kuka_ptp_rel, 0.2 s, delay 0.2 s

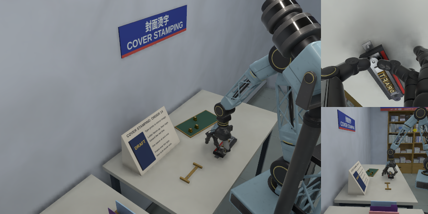R joints -5 11 1 139 0 31 15, 462 45 35, -1 0 -100, 99 -15 -1, 13, tips 0 -21 159, 30 94 176, 0 15 161, -30 95 176. Torso joints 404. Base. Camera -398 897 1067, 74 -41 -53, -49 -87 -2

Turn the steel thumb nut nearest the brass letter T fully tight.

GRIP(14.6)
SET_thumb({thumb_x 0.0, thumb_y -6.0, thumb_z 3.0})
SET_middle({middle_x 0.0, middle_y 8.9, middle_z 4.1})
